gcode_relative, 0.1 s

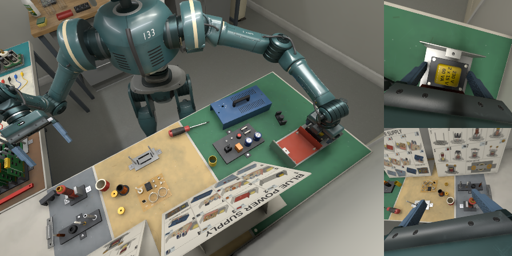R 432 -294 259, 63 43 -64, 57 -82 1, 110. L 386 683 36, -13 31 -94, 92 40 0, 96. Base. Camera 721 176 747, -52 -3 -85, 10 99 -9

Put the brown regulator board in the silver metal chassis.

T2 G91 G1 X-0.8 Y0.8 Z18.6
